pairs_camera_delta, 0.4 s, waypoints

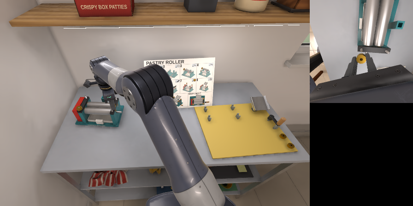R -210 10 757, 1 69 72, -30 -69 66, 27. Base. Head -3 46. Camera 718, 0 -69 -72

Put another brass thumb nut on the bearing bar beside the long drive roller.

position x=-15 y=+6 z=+6 rotation rx=-0.1 ry=-2.3 rz=-1.9 grip=-27 | base forward=+0 left=+0 turn_left=+0.0
